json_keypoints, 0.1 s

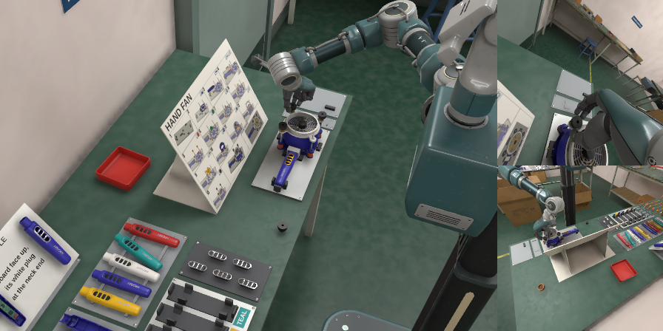R 469 -407 858, 1 0 -100, -29 -96 0, 28, tips 14 25 124, 24 68 126, 6 68 125, -10 41 63, -21 40 57. Base. Camera 181 906 1963, 21 -66 -72, -94 -35 5
{"arm": {"points": [467.6, -406.5, 978.5, 475.5, -383.8, 858.5, 461.5, -429.5, 858.4], "thumb": [14.4, 25.3, 124.3], "index": [23.7, 68.4, 125.8], "middle": [6.0, 67.8, 125.2], "ring": [-9.8, 40.7, 63.1], "little": [-21.4, 39.9, 56.6]}, "base": [0.0, 0.0, 0.000]}

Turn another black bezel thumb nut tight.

{"arm": {"points": [467.3, -407.9, 979.7, 468.8, -384.0, 859.7, 467.5, -431.5, 859.6], "thumb": [14.0, 25.4, 124.3], "index": [23.6, 68.3, 125.8], "middle": [6.0, 67.1, 125.2], "ring": [-9.8, 40.8, 64.9], "little": [-21.5, 39.6, 58.3]}, "base": [0.1, 0.2, 0.000]}
